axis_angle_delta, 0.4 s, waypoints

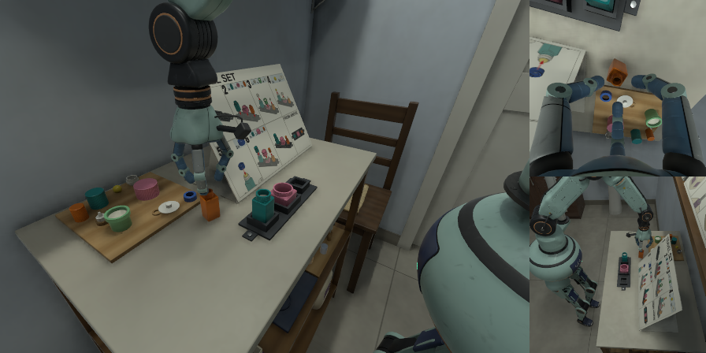R 466 186 893, 0 0 -100, 8 100 0, 46, tips 0 -30 146, 27 15 146, -27 15 146. Base. Camera 88 387 1144, 62 -60 -50, -70 -72 1

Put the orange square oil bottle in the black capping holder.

position: -0.3 -0.1 -4.3; rotation: 0.08 -0.09 0.99 1.0; gripper: 4.6; thumb: 0.0 0.0 0.0; index: 0.0 0.0 0.0; middle: 0.0 0.0 0.0
